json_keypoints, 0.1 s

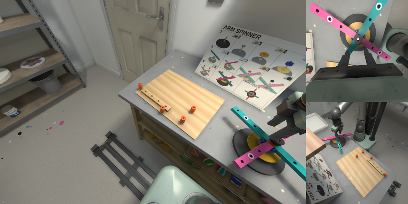R 360 -18 144, 1 -4 -100, -99 -17 0, 45. Base. Camera -8 196 491, 49 38 -78, 61 -79 0
{"arm": {"points": [359.2, -13.4, 264.0, 392.3, -12.4, 144.2, 328.7, -23.3, 144.0]}, "base": [0.0, 0.0, 0.000]}

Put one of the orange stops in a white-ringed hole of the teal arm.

{"arm": {"points": [356.4, 25.2, 260.7, 389.7, 30.0, 141.1, 330.9, 3.5, 141.1]}, "base": [0.0, -0.1, 0.000]}
